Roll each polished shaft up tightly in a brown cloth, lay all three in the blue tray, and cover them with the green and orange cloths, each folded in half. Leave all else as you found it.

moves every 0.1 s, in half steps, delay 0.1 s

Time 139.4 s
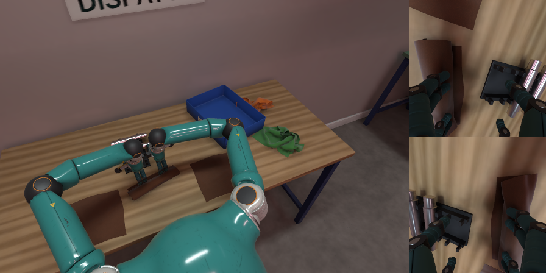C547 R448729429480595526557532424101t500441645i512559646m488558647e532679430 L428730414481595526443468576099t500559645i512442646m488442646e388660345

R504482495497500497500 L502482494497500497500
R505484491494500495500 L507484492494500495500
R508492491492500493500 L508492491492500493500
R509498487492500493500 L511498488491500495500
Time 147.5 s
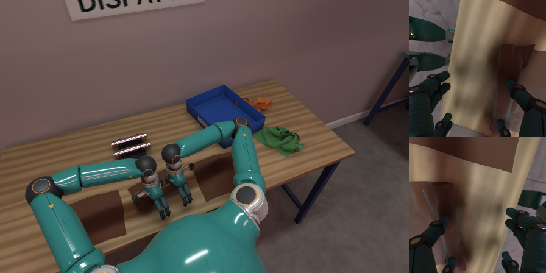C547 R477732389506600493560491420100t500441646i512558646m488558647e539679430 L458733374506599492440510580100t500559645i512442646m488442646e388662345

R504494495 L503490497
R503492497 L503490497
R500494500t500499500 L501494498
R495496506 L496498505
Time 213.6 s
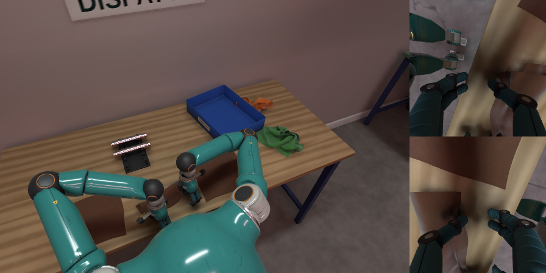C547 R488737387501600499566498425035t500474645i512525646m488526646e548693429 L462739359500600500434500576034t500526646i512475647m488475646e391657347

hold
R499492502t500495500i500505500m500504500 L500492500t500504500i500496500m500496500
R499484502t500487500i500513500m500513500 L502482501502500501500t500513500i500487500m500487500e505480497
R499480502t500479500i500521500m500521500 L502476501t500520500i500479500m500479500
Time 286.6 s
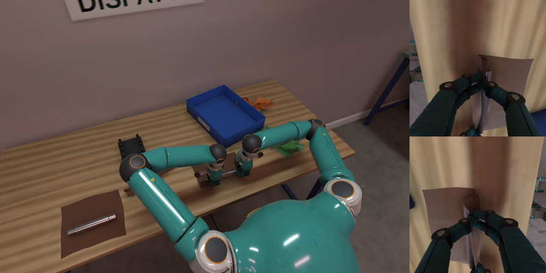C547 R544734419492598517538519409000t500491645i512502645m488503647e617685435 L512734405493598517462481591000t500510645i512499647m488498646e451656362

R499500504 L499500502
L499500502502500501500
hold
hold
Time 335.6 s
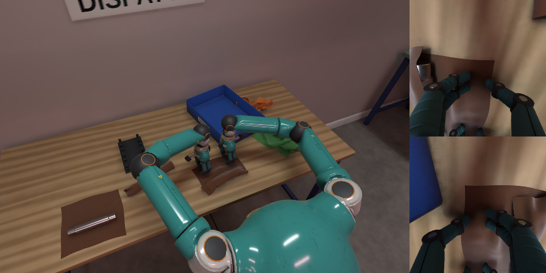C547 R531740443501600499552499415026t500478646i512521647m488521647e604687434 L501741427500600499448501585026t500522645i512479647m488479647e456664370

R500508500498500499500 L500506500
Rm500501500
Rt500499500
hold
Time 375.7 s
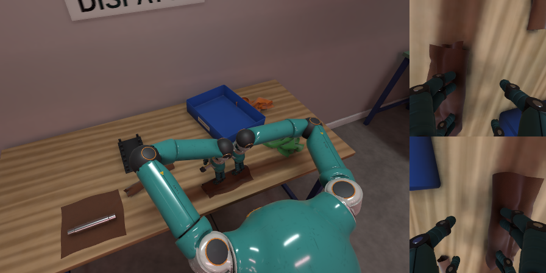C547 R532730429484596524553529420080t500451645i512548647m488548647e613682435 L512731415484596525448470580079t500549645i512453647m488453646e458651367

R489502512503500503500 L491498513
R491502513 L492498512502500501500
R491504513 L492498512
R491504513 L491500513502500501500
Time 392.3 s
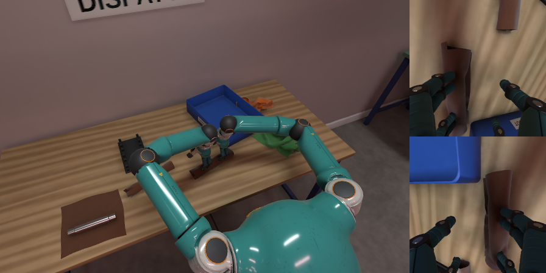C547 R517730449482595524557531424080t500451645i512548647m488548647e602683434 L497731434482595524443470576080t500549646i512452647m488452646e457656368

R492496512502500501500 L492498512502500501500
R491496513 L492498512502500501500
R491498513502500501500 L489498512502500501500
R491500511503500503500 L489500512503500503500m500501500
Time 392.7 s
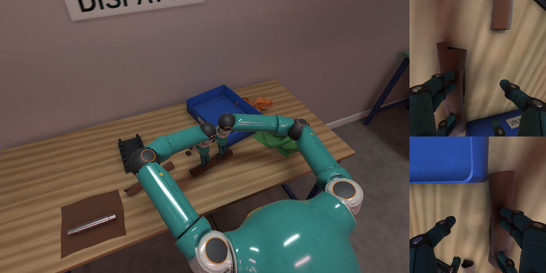C547 R515729452481595525557531424080t500451645i512548647m488549646e600683434 L495730437481595525443469576080t500549646i512452647m488452646e457656368

R492500512 L492500512
R492502512503500500500 L494500510
R492504509 L492500509
R496504507 L495500506m500500501
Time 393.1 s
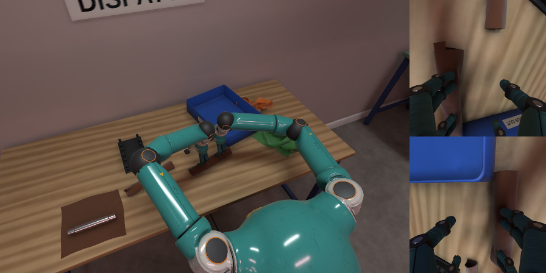C547 R513729454480595526557533424080t500451645i512548646m488548646e598682433 L493730439480595526444467576079t500549645i512452647m488453646e457656369

R499504504502500501500
L500500503
Rm500500501 Lm500499500
hold
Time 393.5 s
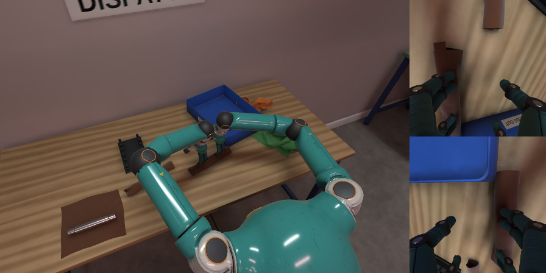C547 R513729454480594526556533424079t500451645i512548646m488548646e598682433 L493730440480594526444467576079t500549645i512452647m488453647e458656369

Lm500498500
R500502500 L500496500
R502496501 L500492500
R502490501m500501500 L500486500e500488497
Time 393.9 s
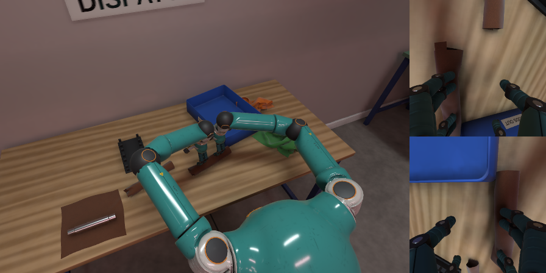C547 R513728454480594526556533424079t500451645i512548646m488547647e598682433 L493729440480594526444467576080t500549646i512452647m488452647e458656369

R500486500500500500500e499484502 L500484500m500500499e501486496
R500486500 L500486500e503488497
R500486500498500499500 L500488500498500499500
R504490495497500497500 L501490493497500497500
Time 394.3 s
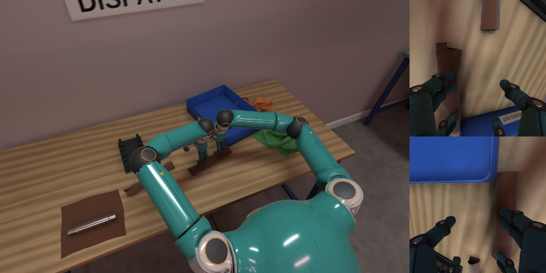C547 R513725454480595526557533424080t500451645i512548647m488548647e598679433 L493726440480595526444467576080t500549645i512452647m488452646e458653368

R509494492495500496500 L502494486495500496500
R515488486494500495500 L504488480494500495500
R519484482492500493500 L505486473492500493500
R520482480491500492500 L507482468491500492500
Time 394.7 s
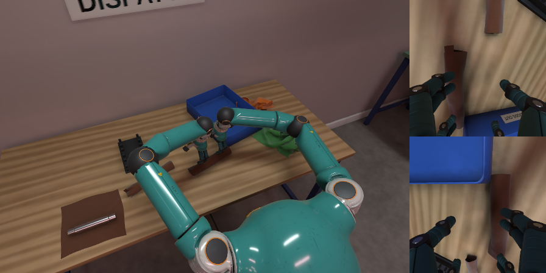C547 R516723452484596522558527423080t500451645i512548647m488548647e599678433 L494724435484596522442473577080t500549645i512452647m488452646e456652366

R521482479490500494500 L508482467488500492500
R523482477488500492500 L506482466488500492500
R524484479489502491500 L506482466488500492500
R523484480491502492500 L507482468490500494500
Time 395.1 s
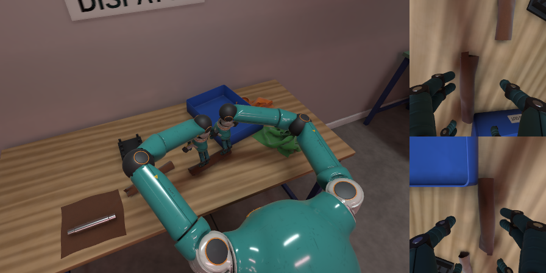C547 R520719447488598515559519421080t500451645i512548647m488548647e600676434 L495720428489598515441481579080t500549645i512452647m488452646e454651363

R520484480490500494500 L507484471492500493500
R516486485491500495500 L506488476492500493500
R512492489494500495500 L505490483494500495500
R505496494 L502496491
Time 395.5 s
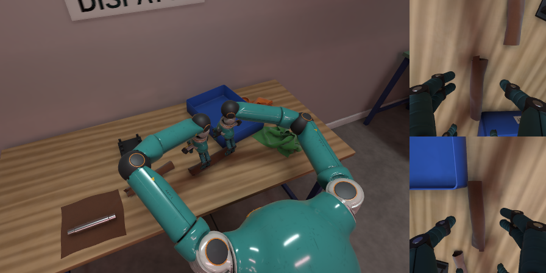C547 R525716443493599509559511420080t500451645i512548647m488548647e601674434 L497717422494599509440489580080t500549645i512452647m488452646e452650360

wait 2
L500500500
hold
B500502500
B500504500
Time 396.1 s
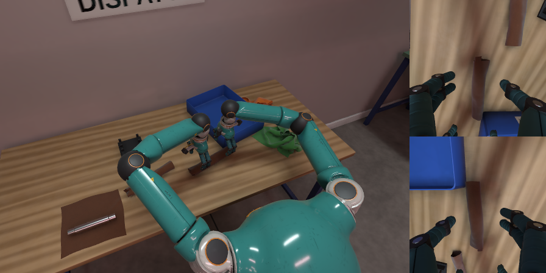C547 R525716443494599508559510420080t500451645i512548647m488548647e601674434 L497717422494599508440490580080t500549645i512452647m488452646e452650360

B500506500
B500508500
B500511500
B500513500
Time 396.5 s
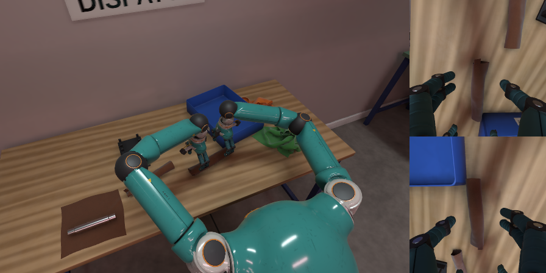C547 R522716442494599508559510420080t500451645i512548647m488548647e598674432 L494717421494599508440490580080t500549645i512452647m488452646e448650359

B500516500
B500518501
B500520501
B500522500
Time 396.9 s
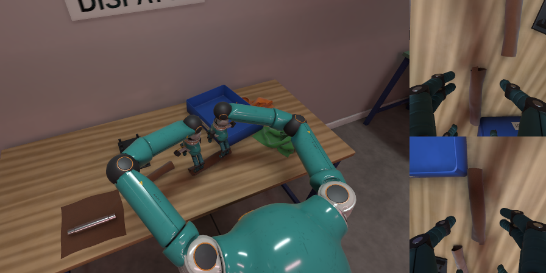C547 R515716439494599508559510420080t500451645i512548647m488548647e591674429 L488717418494599508440490580080t500549645i512452647m488452646e441650356

B500525500
B500526500
B500528501
B500530501
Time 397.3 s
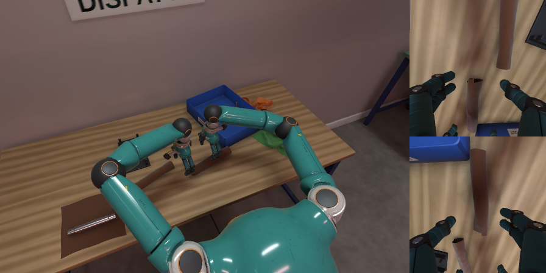C547 R507716435494599508559510420080t500451645i512548647m488548647e583674426 L479717414494599508440490580080t500549645i512452647m488452646e434650352

B500532500
B500533500
B500534500
B500535501
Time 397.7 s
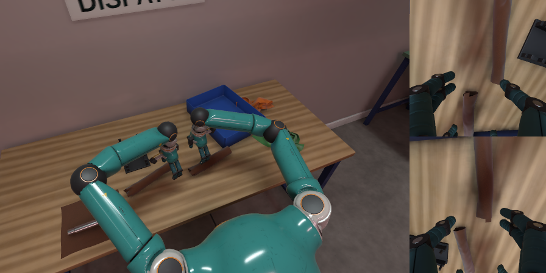C547 R492716429494599508560510420080t500451645i512548647m488548647e567674420 L464717408494599508440490579080t500549645i512452647m488452646e418650345

B500536501
R500500500 B500537501
B500539500
B500539500
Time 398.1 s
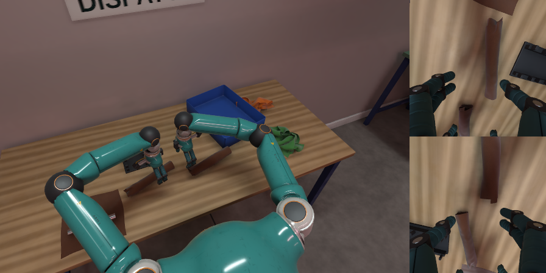C547 R477716423494599508560510421080t500451645i512548647m488548647e551674413 L449717402494599508440490579080t500549645i512452647m488452646e402650339

B500540500
L500500500 B500540501
B499540501
B499540501
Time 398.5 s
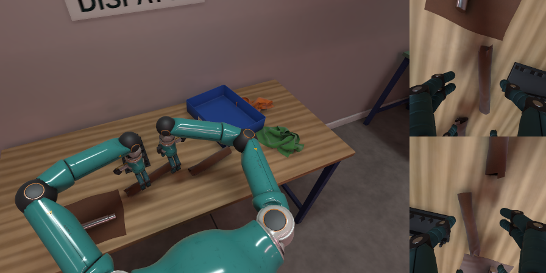C547 R461716416494599508560510421080t500451645i512548647m488548647e535674407 L433717395494599508440490579080t500549645i512452647m488452646e386650332

B500541500
B500540500
B500539501
B500539501
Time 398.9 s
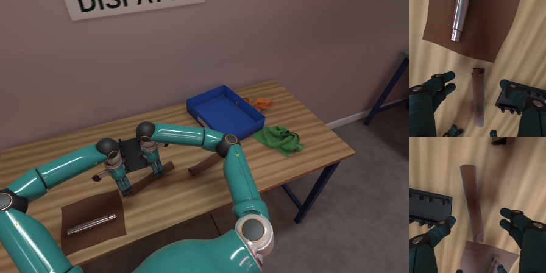C547 R445716409494599508560510421080t500451645i512548647m488548647e519674400 L417717388494599508440490579080t500549645i512452647m488452646e370650325

B500538500
B500538500
B500537501
B500536501
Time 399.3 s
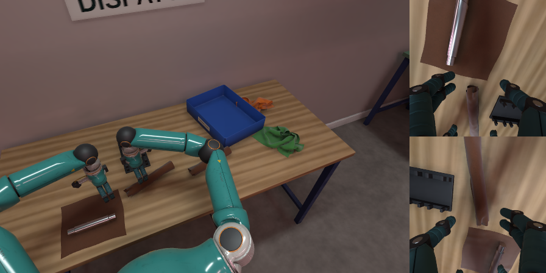C547 R431716403494599508560510421080t500451645i512548647m488548647e508674395 L403717382494599508440490579080t500549645i512452647m488452646e359650320

B500534500
B500532500
B500531501
B500529501
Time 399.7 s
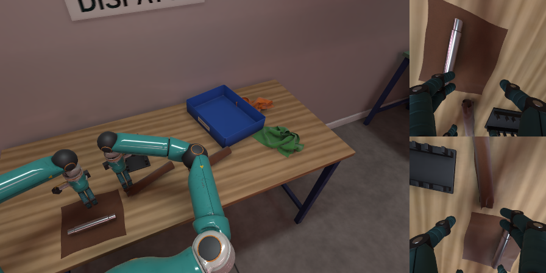C547 R415716397494599508560510421080t500451645i512548647m488548647e490674388 L388717375494599508440490579080t500549645i512452647m488452646e342650312

B500528500
B500526500
B500524500
B500521500
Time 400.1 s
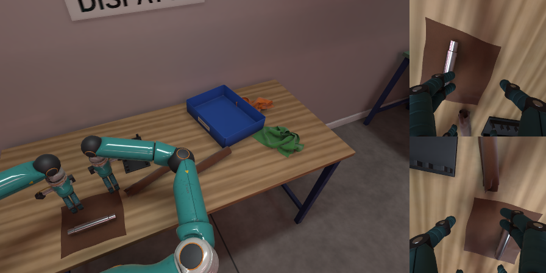C547 R404716392494599508560510421080t500451645i512548647m488548647e480674383 L377717371494599508439490579080t500549645i512452647m488452646e331650308

B500519500
B500518501
B500515501
B500513500
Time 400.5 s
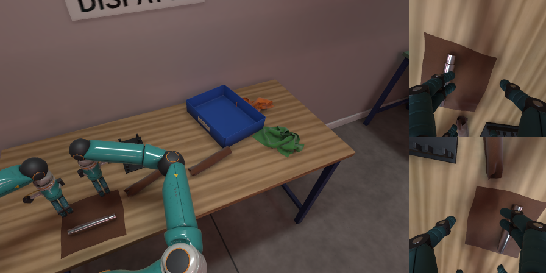C547 R398716389494599508560510421080t500451645i512548647m488548647e474674381 L370717368494599508439490579080t500549645i512452647m488452646e325650305

B500510500
B500508500
B500506500
hold
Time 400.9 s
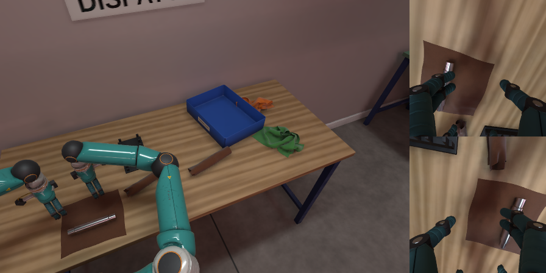C547 R393716387494599508560510421080t500451645i512548647m488548647e469674379 L365717366494599508439490579080t500549645i512452647m488452646e321650303

hold
hold
hold
hold
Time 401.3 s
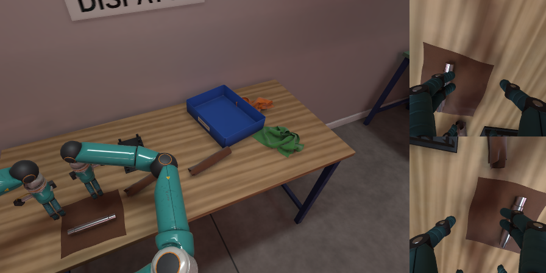C547 R393716387494599508560510421080t500451645i512548647m488548647e469674379 L365717366494599508439490579080t500549645i512452647m488452646e321650303

hold
R504500493500502500500t500507500i500492500m500493500 L502500494500502500500t500493500i500508500m500508500
R509500487t500512500i500488500m500489500 L508500488t500489500i500512500m500513500
R514500481498504499500i500488500m500489500 L512500484498504499500i500512500m500513500
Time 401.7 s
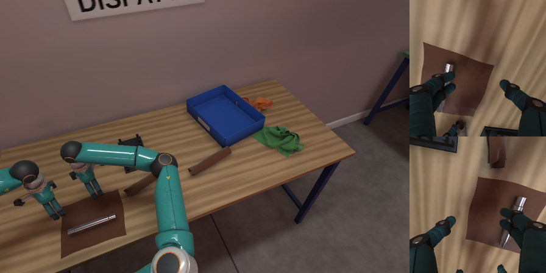C547 R393716386494599508560510421074t500454646i512544647m488545647e470674379 L365717365494599508440490579073t500546646i512455647m488455646e320650303

R516500476498504499500t500510500i500488500m500488500 L512502481498506499500t500491500i500512500m500512500
R515502474498506499500t500511500i500488500m500488500 L514504478498506499500t500489500i500512500m500512500
R518504471497506500500t500512500i500488500m500488500 L516504476498506499500t500489500i500512500m500512500
R521506468497506500500t500512500i500490500m500489500 L517504475497506500500t500488500i500511500m500510500
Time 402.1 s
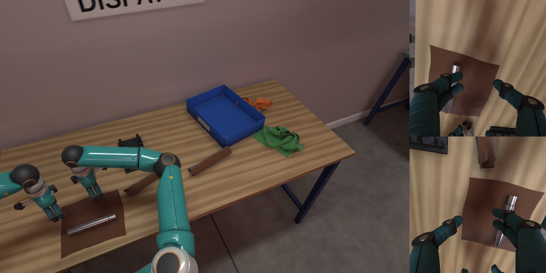C547 R396716382495600508557509419050t500466646i512532647m488533647e472674379 L368717361495600508443491581050t500535646i512468647m488468646e320650302

R522506466497508497500t500504499i500497499m500496499 L517506472497508500500t500497500i500502500m500502500
R522506466497508497500t500503500i500497500m500496500 L519508472497508497500t500494498i500505499m500504499
R522508466497508497500t500502499m500497499 L517512472497508497500t500499500i500501500m500501500
R523512465497508497500t500506499i500496499m500495499 L518514473497510497500t500495499i500504499m500503500
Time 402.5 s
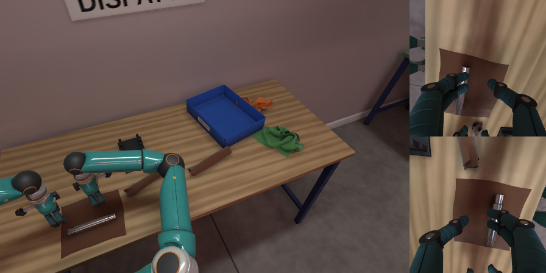C547 R401718373496600506552507415031t500475645i512523646m488524647e476676380 L372719354496600506448493585031t500525645i512477646m488477646e319650301

R523512465496508499500t500501500i500499500m500499500 L518514473497510497500t500499501i500501501m500501501
R522514466497510500500t500503499i500497499m500497499 L518516473496510499500t500499500i500502500m500501500
R521514468498510499500t500499501i500500501m500501501 L517518475497510500500t500496499i500504499m500504499
R521516468497508497500t500499501 L517518475498510499500t500500501i500501500m500501500
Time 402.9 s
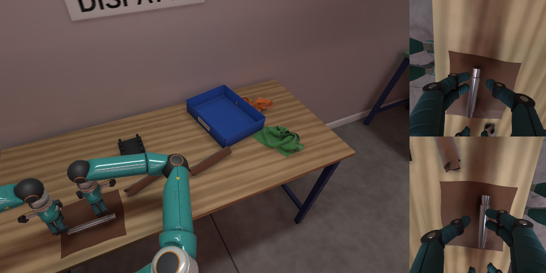C547 R406721366497600505546506412025t500479644i512521646m488520646e479678380 L376722348498600504454495589027t500523645i512479647m488478646e318651301

R519518469496508499500e510502501 L516518476497510497500i500499500
R518518471496510499500 L514520478496508499500t500502501m500498501e500502503
R518518473497508497500 L514520481496508499500e505502507
R517520475497506497500 L513522482e503502505
